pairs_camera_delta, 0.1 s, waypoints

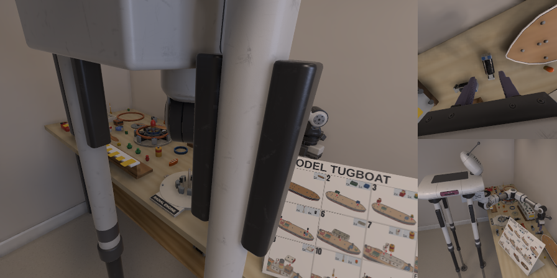R 369 123 823, -8 91 40, 68 35 -65, 50. Base. Camera 501, 8 -91 -41

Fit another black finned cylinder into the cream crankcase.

position x=+6 y=+12 z=+7 rotation rx=+0.2 ry=+0.1 rz=-0.3 | base forward=+0 left=+0 turn_left=+0.0
